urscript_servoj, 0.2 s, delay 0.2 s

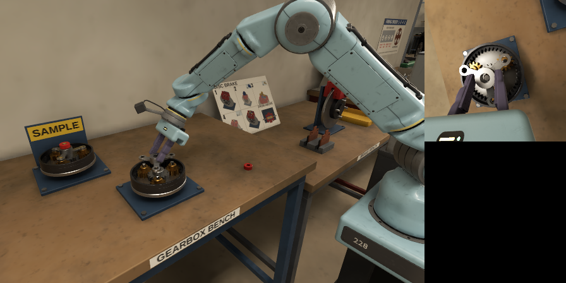R joints 44 45 -25 88 -92 -60 -88, 470 -503 117, 61 -4 -79, -8 -100 -1, 35. Torso joints 515. Base. Camera 741 65 431, -58 -70 -42, -77 64 1
servoj([0.7641, 0.7871, -0.4450, 1.5323, -1.6143, -1.0461, -1.5273])
rq_move(131)
set_torso([0.515])
set_base([0.000, 0.000, 0.0000])

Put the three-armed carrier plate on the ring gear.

servoj([0.7707, 0.8089, -0.4351, 1.5452, -1.5891, -1.0259, -1.5745])
rq_move(255)
